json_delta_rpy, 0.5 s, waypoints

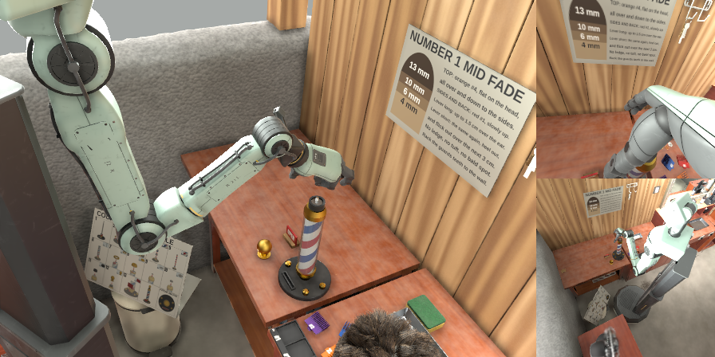R 518 -265 1119, 41 21 -89, 47 -88 1, 112, tips 19 -8 148, 30 121 150, 8 123 150, -13 48 80. Base. Camera -323 -575 1836, 68 37 -64, 51 -86 5

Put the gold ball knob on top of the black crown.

{"arm": {"position": {"x": 11.5, "y": 56.9, "z": -53.6}, "rotation": {"roll": -5.5, "pitch": 8.8, "yaw": 19.4}, "grip": 0.63, "thumb": {"thumb_x": 0.1, "thumb_y": 19.3, "thumb_z": 0.5}, "index": {"index_x": 0.0, "index_y": -20.7, "index_z": 0.3}, "middle": {"middle_x": 0.0, "middle_y": -20.3, "middle_z": -0.1}, "ring": {"ring_x": 0.0, "ring_y": -0.1, "ring_z": -0.2}}, "base": {"forward": 0.1, "left": 0.0, "turn_left": 0.1}}
